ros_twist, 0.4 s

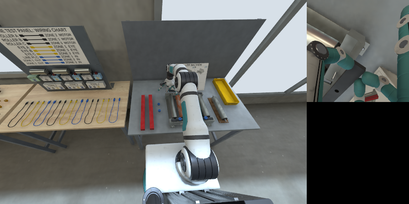R 743 -15 109, -9 -1 -100, 91 -41 -7, 21, tips 0 -23 134, 95 -31 143, 8 11 129, -9 17 133, -92 -30 144. Base. Camera 18 183 886, 60 -3 -80, -6 -100 0

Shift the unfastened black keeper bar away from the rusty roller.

twist: {linear: {x: 0.015, y: 0.002, z: -0.064}, angular: {x: -0.17, y: 0.02, z: -0.05}}
gripper: {position: 0.006}
thumb: {thumb_x: 0.000, thumb_y: 0.000, thumb_z: 0.000}
index: {index_x: 0.000, index_y: 0.000, index_z: 0.000}
middle: {middle_x: 0.000, middle_y: 0.000, middle_z: 0.000}
ring: {ring_x: 0.000, ring_y: 0.000, ring_z: 0.000}
little: {little_x: 0.003, little_y: 0.002, little_z: 0.002}
cmd_vel: {linear: {x: 0.000, y: 0.000}, angular: {z: 0.000}}
